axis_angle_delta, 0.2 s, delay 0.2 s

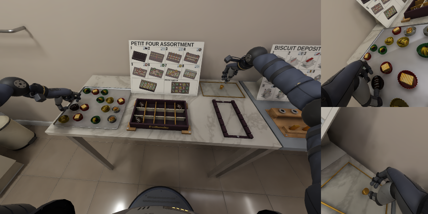R 741 -377 77, 1 0 -100, 100 -3 1, 14, tips 15 32 124, 24 62 125, 7 61 125, -10 40 66, -21 39 59. L 534 501 27, 0 0 -100, -89 46 0, 29, tips 16 -17 107, 16 -77 108, 6 -44 74, -10 -40 66, -22 -39 60. Base. Head 2 48. Camera 129 3 486, 67 3 -74, 4 -100 0

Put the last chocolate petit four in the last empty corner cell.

right position: 0.0 0.0 0.0; gripper: 1.4; thumb: 0.0 0.0 0.0; index: 0.1 0.0 0.0; middle: 0.0 0.0 0.0; ring: 0.0 0.0 0.0; little: 0.0 0.0 0.0
left position: -0.1 -0.2 -1.5; thumb: 0.0 0.0 0.0; index: 0.0 0.0 0.0; middle: 0.0 0.0 -0.1; ring: 0.0 0.0 0.0; little: 0.0 0.0 0.0
